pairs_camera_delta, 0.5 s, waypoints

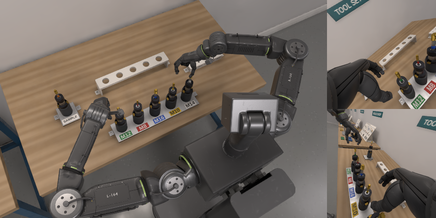R 89 -155 1235, -17 73 66, -93 -34 13, 46, tips 13 10 104, 20 68 105, 5 69 105, -8 34 55, -18 33 49. L -224 9 1157, 12 40 91, 32 85 -42, 45, tips 13 -11 105, 20 -69 105, 5 -69 105, -8 -34 56, -18 -33 50. Base. Camera 1284, 5 -45 -89

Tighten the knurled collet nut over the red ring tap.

R: position x=+33 y=-2 z=+38 rotation rx=-2.8 ry=-13.5 rz=-24.1 grip=+1 thumb thumb_x=+0 thumb_y=+0 thumb_z=+0 middle middle_x=+0 middle_y=+0 middle_z=+0 ring ring_x=+0 ring_y=+0 ring_z=-1 little little_x=+1 little_y=+0 little_z=+2 | L: position x=+107 y=-46 z=+54 rotation rx=+3.0 ry=-3.3 rz=-15.5 grip=+1 thumb thumb_x=+0 thumb_y=+0 thumb_z=+0 index index_x=+0 index_y=+0 index_z=+0 middle middle_x=+0 middle_y=+0 middle_z=+0 ring ring_x=-1 ring_y=+0 ring_z=+0 little little_x=+0 little_y=+0 little_z=+0 | base forward=+0 left=+0 turn_left=+0.0
